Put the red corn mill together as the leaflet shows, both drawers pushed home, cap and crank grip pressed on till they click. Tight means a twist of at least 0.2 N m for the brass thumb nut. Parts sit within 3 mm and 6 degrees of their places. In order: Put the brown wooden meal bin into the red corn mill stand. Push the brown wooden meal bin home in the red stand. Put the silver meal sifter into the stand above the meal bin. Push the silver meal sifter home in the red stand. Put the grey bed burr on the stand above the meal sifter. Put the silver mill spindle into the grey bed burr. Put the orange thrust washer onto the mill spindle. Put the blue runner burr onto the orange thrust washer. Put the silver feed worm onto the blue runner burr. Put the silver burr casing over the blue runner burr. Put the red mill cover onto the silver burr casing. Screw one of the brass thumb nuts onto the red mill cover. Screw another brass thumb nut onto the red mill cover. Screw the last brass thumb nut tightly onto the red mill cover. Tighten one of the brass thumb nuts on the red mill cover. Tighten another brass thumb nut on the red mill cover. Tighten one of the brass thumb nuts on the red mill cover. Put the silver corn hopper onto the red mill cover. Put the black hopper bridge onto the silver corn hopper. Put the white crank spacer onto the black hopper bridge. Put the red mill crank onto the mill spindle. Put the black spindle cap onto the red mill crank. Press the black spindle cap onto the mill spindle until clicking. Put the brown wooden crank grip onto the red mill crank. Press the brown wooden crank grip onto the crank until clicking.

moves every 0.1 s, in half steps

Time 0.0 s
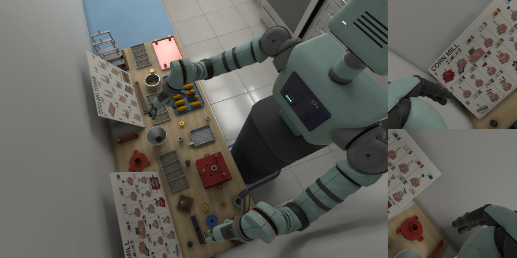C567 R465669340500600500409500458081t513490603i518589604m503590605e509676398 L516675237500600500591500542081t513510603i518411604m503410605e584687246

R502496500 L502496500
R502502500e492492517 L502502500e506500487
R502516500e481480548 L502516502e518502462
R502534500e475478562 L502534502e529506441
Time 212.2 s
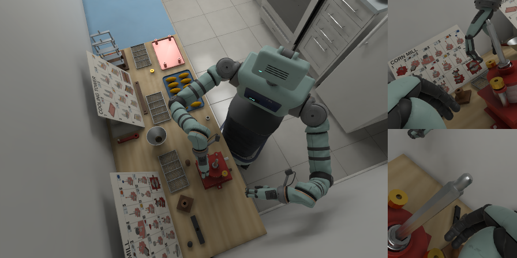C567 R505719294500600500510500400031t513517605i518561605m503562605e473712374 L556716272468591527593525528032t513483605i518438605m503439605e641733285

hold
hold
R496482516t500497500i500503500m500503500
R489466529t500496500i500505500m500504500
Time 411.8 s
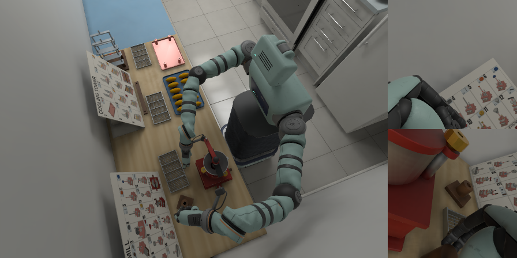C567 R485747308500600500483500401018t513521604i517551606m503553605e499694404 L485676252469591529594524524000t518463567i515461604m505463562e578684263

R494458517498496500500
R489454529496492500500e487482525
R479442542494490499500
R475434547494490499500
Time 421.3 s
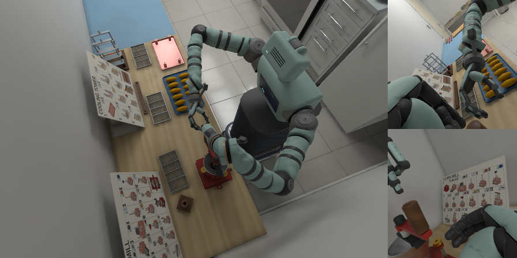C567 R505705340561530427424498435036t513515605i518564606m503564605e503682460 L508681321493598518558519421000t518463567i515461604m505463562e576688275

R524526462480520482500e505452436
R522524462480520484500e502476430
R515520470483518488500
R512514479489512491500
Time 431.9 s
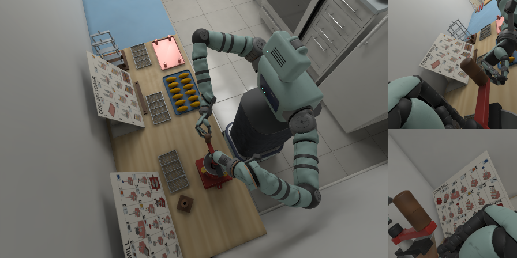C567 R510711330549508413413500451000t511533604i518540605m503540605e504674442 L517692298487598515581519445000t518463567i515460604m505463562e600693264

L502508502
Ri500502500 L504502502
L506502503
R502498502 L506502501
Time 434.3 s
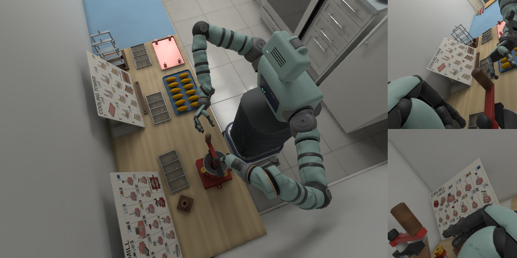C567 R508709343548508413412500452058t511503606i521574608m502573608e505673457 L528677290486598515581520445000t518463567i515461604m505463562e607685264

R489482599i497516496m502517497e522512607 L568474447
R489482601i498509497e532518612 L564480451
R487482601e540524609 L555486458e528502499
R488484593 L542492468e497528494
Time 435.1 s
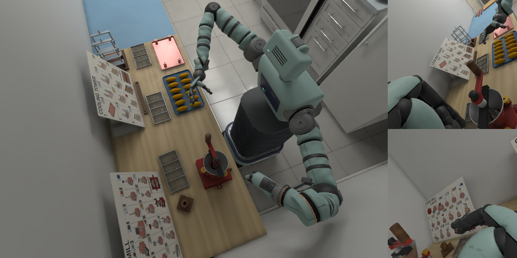C567 R503703379548508413413500452081t513489603i518586605m504590606e520678495 L545672275486598515581520445000t518463567i515461604m505463562e616688263

R503498506 L504500502
hold
hold
hold
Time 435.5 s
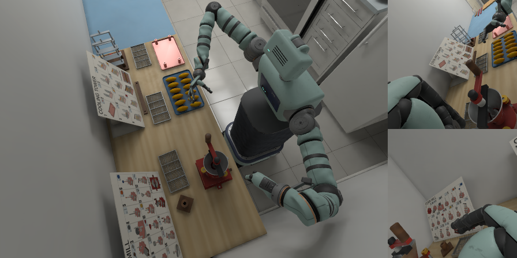C567 R503703379548508413413500451081t513489603i518586605m504590606e521678495 L545673275487598515581519445000t518463567i515461604m505463562e616688263

hold
hold
Lt500500504i499494502m500500502
Lt499504520i499481504m499499514
Lt497522535i500463503m498483534
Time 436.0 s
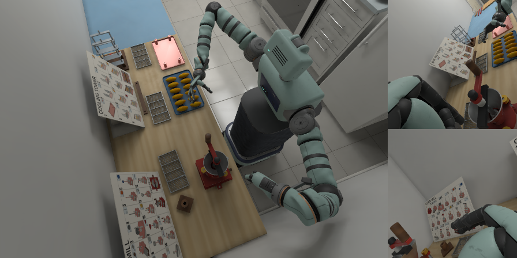C567 R503703379549508413413500451081t513489603i518586605m504590606e521678495 L545673275487598515581519445000t517464579i514451607m505464571e616688263

Lt496542531i502461500m498462539
R502498502 Lt496543517i501468496m499454528
Lt498528503i504481496m500462510
Lt499513499m500478501
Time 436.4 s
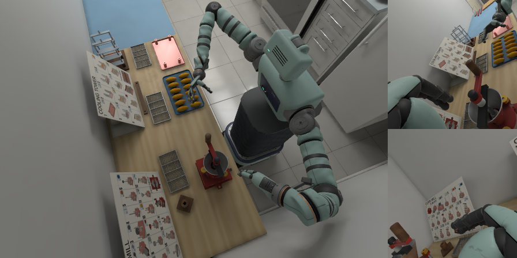C567 R503703379549508413413500451081t513489603i518586605m504590606e521678495 L545673275487598515581519445079t513506604i516415605m503417606e616688263

Lt500505499m500490499
hold
Lt500501500
hold
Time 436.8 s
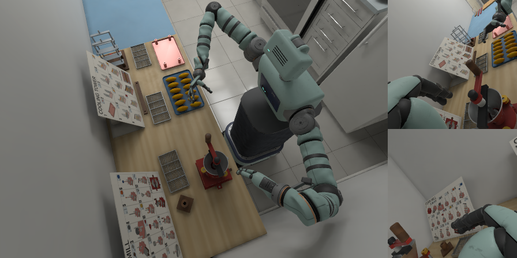C567 R503703379549508413413500451081t513489603i518586605m504590606e521678495 L545673275487598515581519445081t513510603i518411604m503410605e616688263

hold
hold
hold
hold
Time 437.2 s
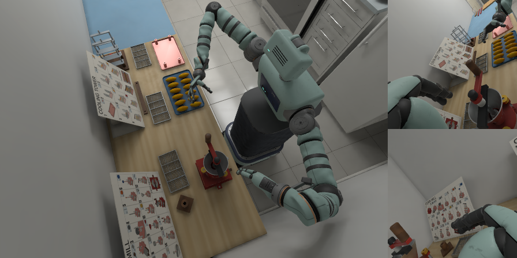C567 R503703379549508413413500451081t513489603i518586605m504590606e521678495 L545673275487598515581519445081t513510603i518411604m503410605e616688263

hold
hold
hold
hold
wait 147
done
